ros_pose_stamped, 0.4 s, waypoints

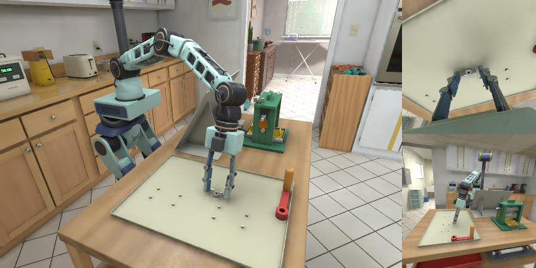R 630 -354 33, -4 -26 -96, 99 -12 -1, 55. Base. Camera 824 -870 487, -38 81 -44, 91 41 -3
pose: {position: {x: 0.6295, y: -0.3536, z: 0.0331}, orientation: {x: 0.741, y: 0.658, z: -0.104, w: 0.085}}
gripper: {position: 0.0546}
base: {forward: 0.0000, left: 0.0000, turn_left: 0.000}

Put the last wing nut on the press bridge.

pose: {position: {x: 0.6294, y: -0.3529, z: 0.0319}, orientation: {x: 0.741, y: 0.658, z: -0.104, w: 0.085}}
gripper: {position: 0.0319}
base: {forward: 0.0000, left: -0.0003, turn_left: 0.000}
